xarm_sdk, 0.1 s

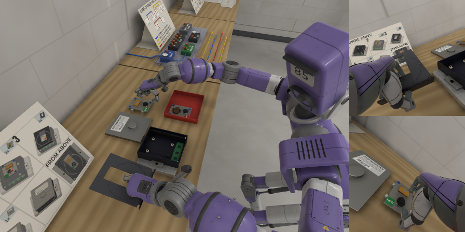R 755 -119 912, 9 -4 -100, 100 0 9, 31, tips 15 15 107, 16 79 107, 6 44 74, -10 40 66. L 588 341 950, 20 -29 -94, -98 -1 -21, 25, tips 17 -20 106, 16 -75 107, 6 -45 62, -10 -43 55. Base. Camera 411 643 1603, 18 -70 -69, -96 -28 4
right.set_servo_cartesian([754.6, -119.4, 911.9, 174.7, 2.1, 90.0])
right.set_gripper_position(274)
right.move_thumb(15.4, 15.2, 107.4)
right.move_index(15.9, 78.6, 107.1)
right.move_middle(6.1, 43.7, 73.9)
right.move_ring(-10.1, 40.4, 65.9)
left.set_servo_cartesian([588.2, 340.6, 949.7, -167.5, -16.5, -93.1])
left.set_gripper_position(223)
left.move_thumb(16.8, -19.9, 106.5)
left.move_index(16.2, -75.4, 107.4)
left.move_middle(6.2, -44.8, 62.4)
left.move_ring(-10.1, -43.2, 55.3)
base.move(0.0, 0.0, 0.0)

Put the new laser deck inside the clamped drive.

right.set_servo_cartesian([760.6, -119.7, 895.9, 174.0, 2.2, 89.9])
right.set_gripper_position(276)
right.move_thumb(15.5, 15.2, 107.4)
right.move_index(15.7, 78.7, 107.1)
right.move_middle(6.1, 43.6, 73.7)
right.move_ring(-10.0, 40.3, 65.5)
left.set_servo_cartesian([588.0, 340.4, 950.2, -167.5, -16.5, -93.1])
left.set_gripper_position(91)
left.move_thumb(16.8, -30.7, 102.5)
left.move_index(18.2, -64.0, 103.3)
left.move_ring(-10.0, -42.4, 55.9)
base.move(0.0, -0.2, 0.0)
